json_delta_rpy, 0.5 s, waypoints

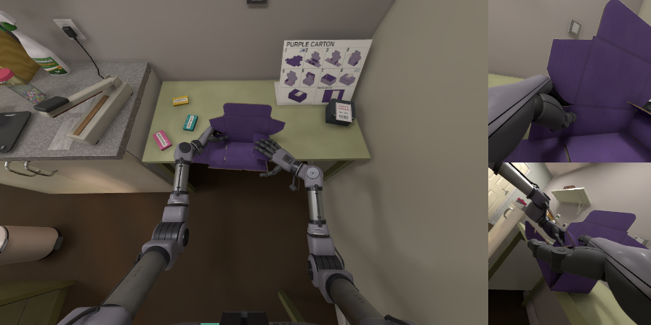R 550 -106 804, 39 52 -76, 45 61 65, 94, tips 99 40 85, 31 145 95, 5 154 102, -20 145 98, -44 122 85. L 661 87 839, 19 -84 -51, -94 -1 -34, 0, tips 15 -44 123, 21 -57 125, 5 -53 125, -11 -50 121, -29 -52 109. Base. Head 0 66. Camera 220 0 1511, 41 0 -91, 0 -100 0

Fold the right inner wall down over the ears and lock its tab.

{"right": {"position": {"x": -1.0, "y": 0.7, "z": -1.9}, "rotation": {"roll": -0.6, "pitch": 0.2, "yaw": 0.2}, "grip": 0.65, "thumb": {"thumb_x": -38.4, "thumb_y": 32.1, "thumb_z": 13.0}, "index": {"index_x": -0.7, "index_y": -2.1, "index_z": 3.0}, "middle": {"middle_x": 0.0, "middle_y": -0.1, "middle_z": -0.2}, "ring": {"ring_x": 0.1, "ring_y": 0.0, "ring_z": 0.0}, "little": {"little_x": -0.2, "little_y": 0.0, "little_z": -0.1}}, "left": {"position": {"x": -0.4, "y": -0.8, "z": -0.6}, "rotation": {"roll": 0.3, "pitch": 0.1, "yaw": 0.1}, "thumb": {"thumb_x": 4.0, "thumb_y": -31.0, "thumb_z": -17.0}, "index": {"index_x": -1.9, "index_y": 21.7, "index_z": -10.5}, "middle": {"middle_x": 0.0, "middle_y": 14.3, "middle_z": -8.4}, "ring": {"ring_x": -0.1, "ring_y": 4.6, "ring_z": -2.3}, "little": {"little_x": 0.2, "little_y": 0.0, "little_z": 0.0}}}
